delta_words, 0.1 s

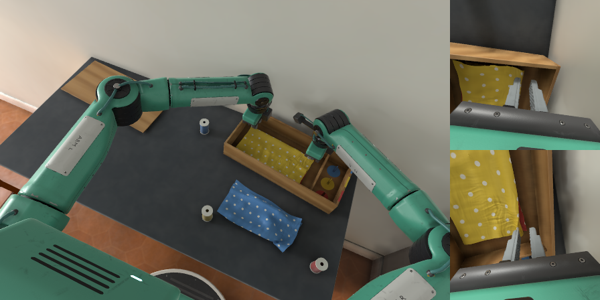R 333 800 481, 10 98 17, 51 -20 84, 18. L 148 795 597, 12 98 18, 53 -21 82, 17. Base. Camera 1706, 4 85 52, 100 -5 0

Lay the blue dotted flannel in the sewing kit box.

R up 7 L up 6 B500500500
